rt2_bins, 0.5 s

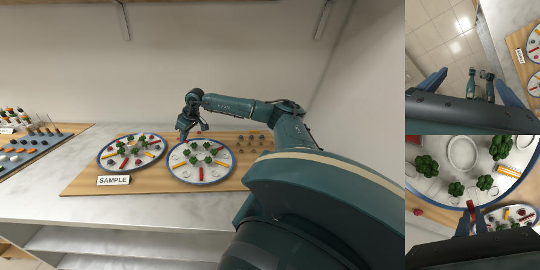R 498 -404 90, 34 7 -94, -22 98 -1, 13. L 507 223 368, 0 0 -100, 0 -100 0, 110. Base. Head -49 32. Camera 88 -67 428, 56 -64 -52, -75 -66 0

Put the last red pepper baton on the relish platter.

0 130 134 123 128 128 128 230 128 128 128 128 128 128 0 128 128 128 128 128
